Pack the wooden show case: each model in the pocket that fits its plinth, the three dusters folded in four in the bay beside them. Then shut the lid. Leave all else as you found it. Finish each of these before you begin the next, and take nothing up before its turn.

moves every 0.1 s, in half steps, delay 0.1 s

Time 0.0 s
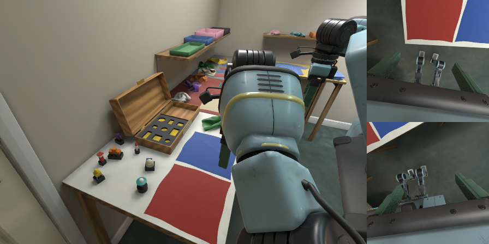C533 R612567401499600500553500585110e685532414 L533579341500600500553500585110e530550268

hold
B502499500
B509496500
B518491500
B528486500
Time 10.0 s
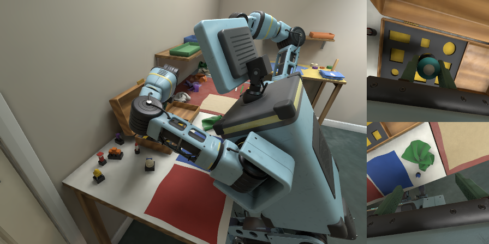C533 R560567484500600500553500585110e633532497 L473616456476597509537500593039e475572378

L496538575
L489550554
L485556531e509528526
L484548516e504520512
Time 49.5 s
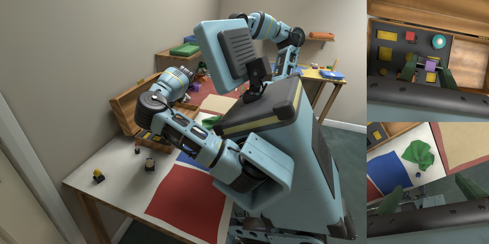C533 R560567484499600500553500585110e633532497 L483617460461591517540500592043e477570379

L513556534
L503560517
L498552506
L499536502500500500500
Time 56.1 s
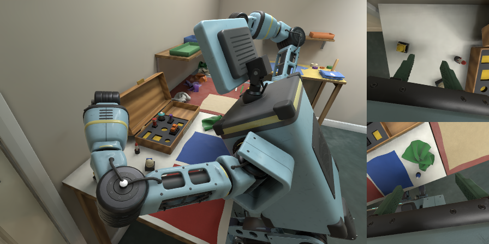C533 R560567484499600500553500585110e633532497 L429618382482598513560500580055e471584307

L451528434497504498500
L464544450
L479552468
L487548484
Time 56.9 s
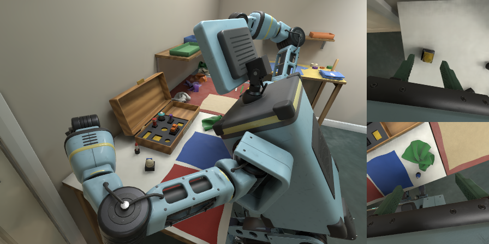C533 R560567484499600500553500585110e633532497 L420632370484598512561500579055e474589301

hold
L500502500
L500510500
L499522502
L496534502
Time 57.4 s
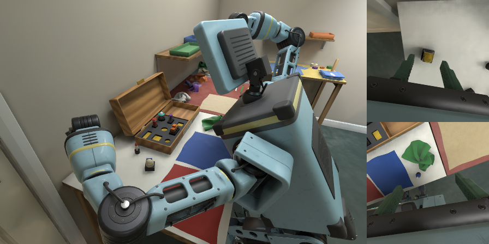C533 R560567484499600500553500585110e633532497 L420633370484598512561500579055e474590301

L497542505503500500500
L498542503
L497536500500500500500
L500526500
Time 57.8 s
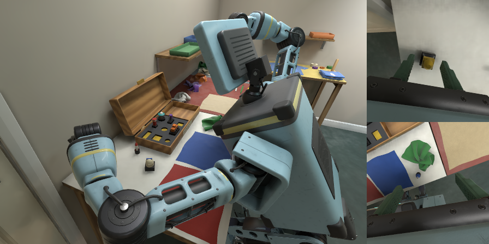C533 R560567484499600500553500585110e633532497 L420641370484598513561499579055e473592301

L500518500
L500510500
hold
hold
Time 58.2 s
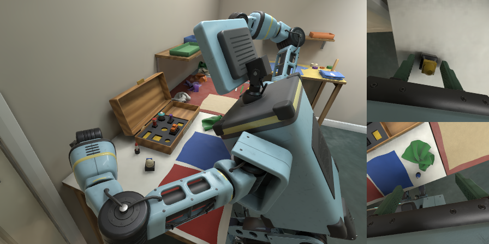C533 R560567484499600500553500585110e633532497 L420645370484598513561500579055e473593301

L500500500500500500471
hold
hold
hold
hold
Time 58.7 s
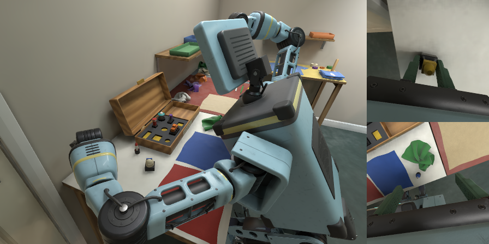C533 R560567484499600500553500585110e633532497 L420645370484598513561500579031e473593301

hold
L500500500500500500494
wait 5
L500480500
L500458500
L502432501
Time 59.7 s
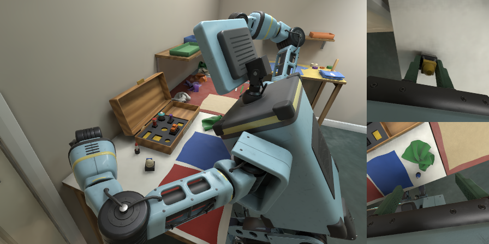C533 R560567484499600500553500585110e633532497 L420641370484598513561500579031e473592301

L502418501e498470506
L505410506e499464512
L513414516
L529432532500498500500
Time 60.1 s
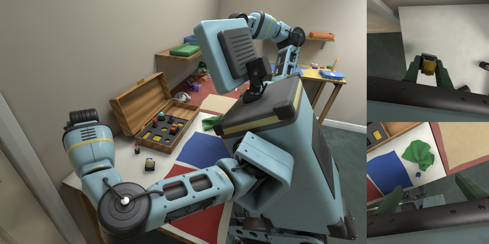C533 R560567484499600500553500585110e633532497 L421622372484598513561500579031e473586303

L543452550500496500500
L554476562500494500500
L558492567500492500500
L561500567498492499500e488482538
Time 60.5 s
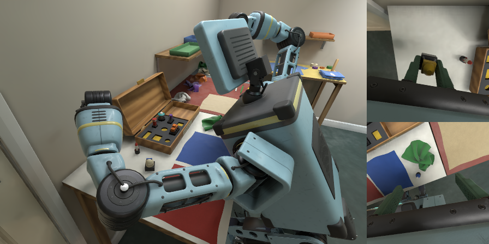C533 R560567484500600500553500585110e633532497 L432616384483598512557500582031e471583309

L561500570500494500500
L561500570500494500500
L559500568501494498500
L559500568501496498500
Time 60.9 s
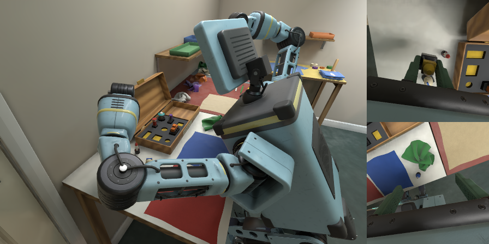C533 R560567484500600500553500585110e633532497 L445616399482598511553500585031e468579319

L559500568500496500500e491480558
L562500568500494500500
L562498568500494500500
L559500568500494500500
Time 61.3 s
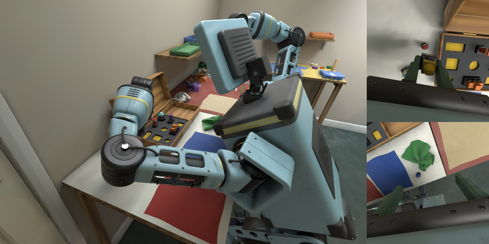C533 R560567484500600500553500585110e633532497 L458616414482598510550500587031e466576332

L559500568500494500500e501482572
L559500568500494500500e506480572
L561500570500494500500e509482575
L561500570501494498500
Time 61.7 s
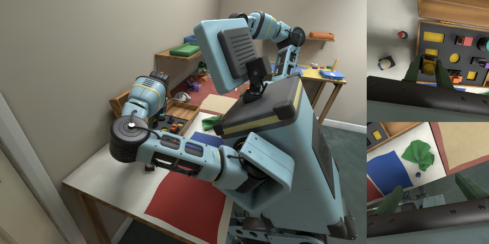C533 R560567484500600500553500585110e633532497 L471616429481598509546501589031e467572349

L559500568503494500500
L561500567502494501500
L561500567500494500500
L559500568500492500500e531488581
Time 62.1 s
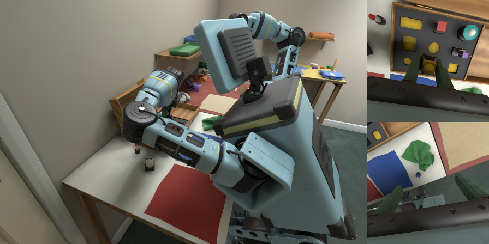C533 R560567484500600500553500585110e633532497 L484616443481598508541500591031e471570366

L559504568500492500500e537486577
L557516565502494501500
L552532558
L534550538
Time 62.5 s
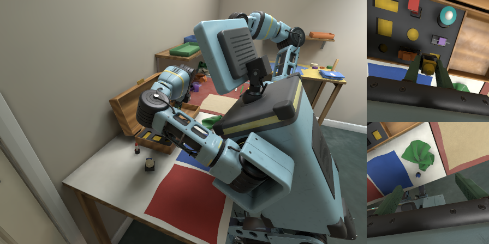C533 R560567484499600500553500585110e633532497 L496619457480598508537500593031e478570381

L516558519
L505550506
L502536501500500500500
L500520500
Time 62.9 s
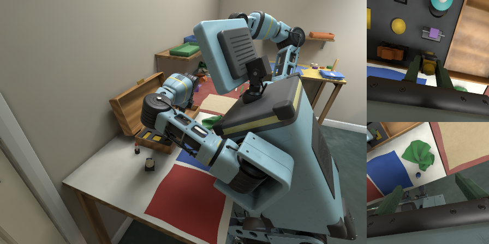C533 R560567484499600500553500585110e633532497 L498630460480598508537500593031e478576385

hold
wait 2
L498502499
L498506499
L500510497
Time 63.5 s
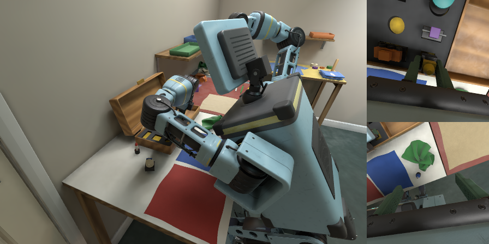C533 R560567484499600500553500585110e633532497 L498631460480598508537500593031e478576385

L500512497
L498512499
L500510500e500500500
L500508500e500500500
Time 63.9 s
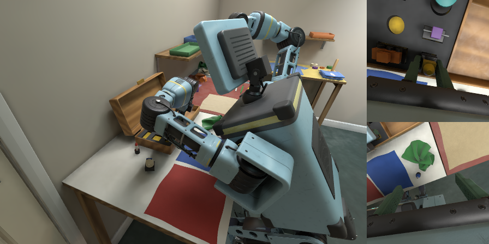C533 R560567484499600500553500585110e633532497 L498634459481598508537500593031e478577384

L500508500
L500512500
L500510500
L500510500
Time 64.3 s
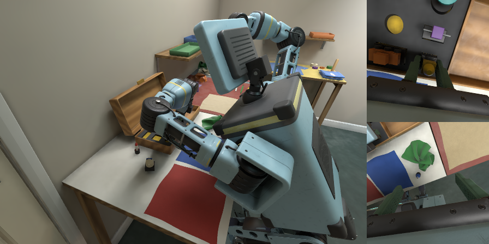C533 R560567484500600500553500585110e633532497 L498636459481598508537500593031e477578384

L500510500
L500510500
hold
L500500500
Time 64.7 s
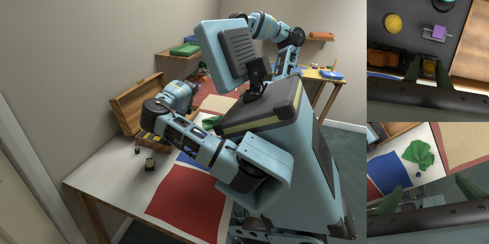C533 R560567484499600500553500585110e633532497 L498637459480598508537500593031e477579385

hold
hold
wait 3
L500500500500500500514
hold
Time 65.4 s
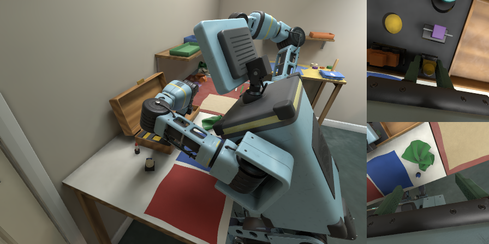C533 R560567484499600500553500585110e633532497 L498637459481598508537500593032e477579385

hold
hold
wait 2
L500496500
L503486500
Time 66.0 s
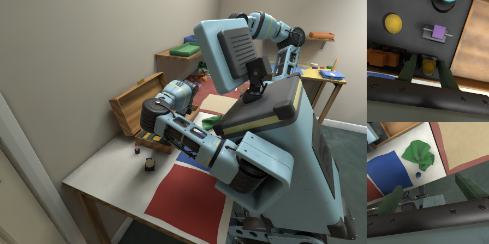C533 R560567484499600500553500585110e633532497 L498637459481598508537500593045e477579385

L503472500
L504460498
L504452498
L507448497
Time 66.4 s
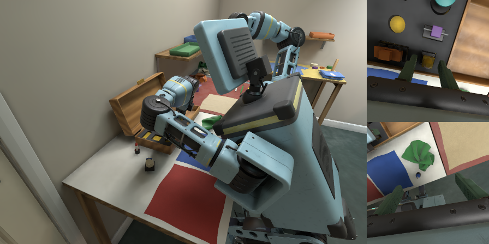C533 R560567484499600500553500585110e633532497 L498629459481598508537500593045e478575384

L506456499
L503476500
hold
hold
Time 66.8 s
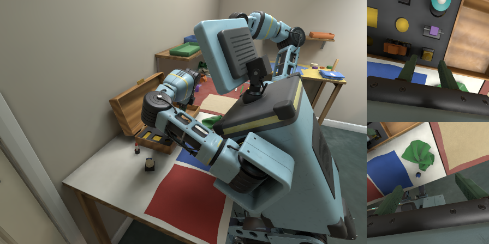C533 R560567484499600500553500585110e633532497 L499623459480598508537500593045e479573384

L490484490
L478470480
L461464461500502500500e482478453
L446468445500502500497
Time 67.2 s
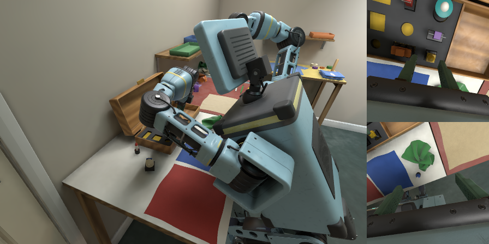C533 R560567484499600500553500585110e633532497 L495618454480598508538500593045e477570379

L434480437500504500500
L432494433498506499500
L431502432498504499500
L431504432500504500500e476508420
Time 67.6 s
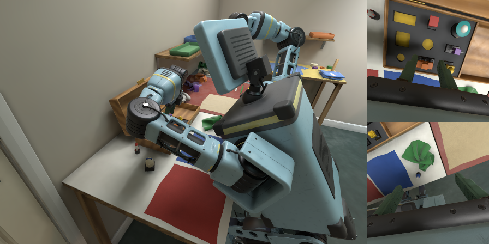C533 R560567484499600500553500585110e633532497 L480615440481598509541500591042e470571362

L431504435
L431504432500502500500
L431504432498504499500
L431506432498504499497
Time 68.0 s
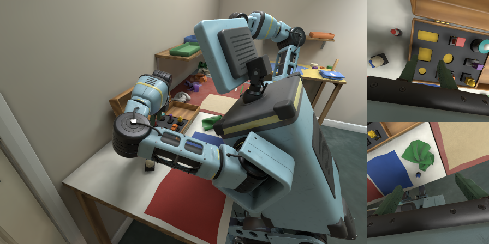C533 R560567484499600500553500585110e633532497 L465616426482598509543500590042e466574345

L434512434500504500500e497514432
L436520438
L448534452499502502500
L465548466
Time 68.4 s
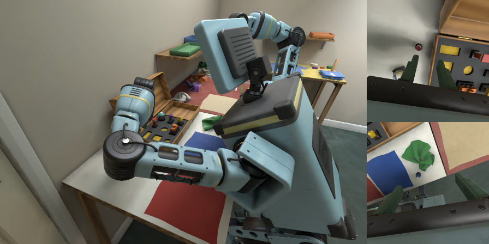C533 R560567484499600500553500585110e633532497 L452621413482598510545500589039e465579332

L479546481
L490534490
L497520498
hold
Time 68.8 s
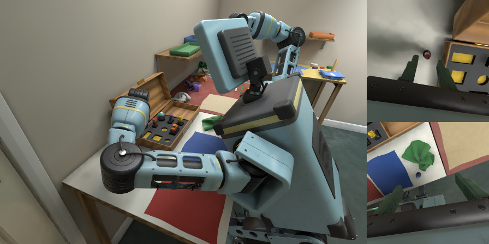C533 R560567484499600500553500585110e633532497 L449628410482598509545500589039e465583329

hold
hold
L500508500
L497518500
L496530502
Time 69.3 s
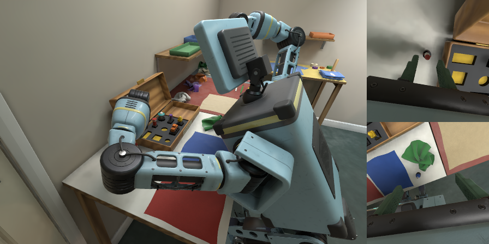C533 R560567484499600500553500585110e633532497 L450630410481598509545500589039e465584329

L496538502
L497542500e498512499
L497542500
L499536502
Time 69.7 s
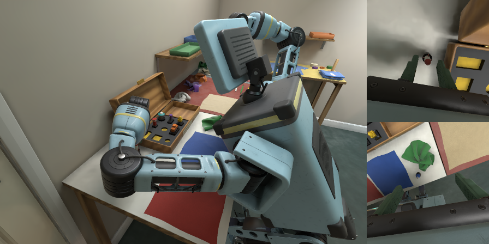C533 R560567484499600500553500585110e633532497 L449638410482598509545500589039e464587329

L499532502
L498524499
L500516500
L500508500
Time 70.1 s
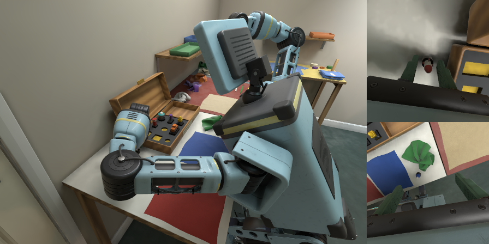C533 R560567484499600500553500585110e633532497 L448644410482598509545500589039e464590329

hold
hold
L500500500500500500479
hold
